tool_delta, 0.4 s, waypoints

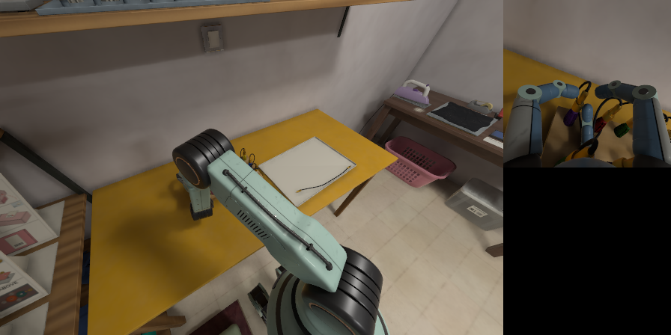R -294 615 533, -40 10 91, 92 5 40, 27, tips 0 -22 133, 18 11 133, -19 11 133. Base. Head -34 49. Camera 713, 0 75 66, 100 0 0

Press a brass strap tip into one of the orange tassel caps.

R567501475500499501499t500500500i500500500m500500500 B500500500 E500500
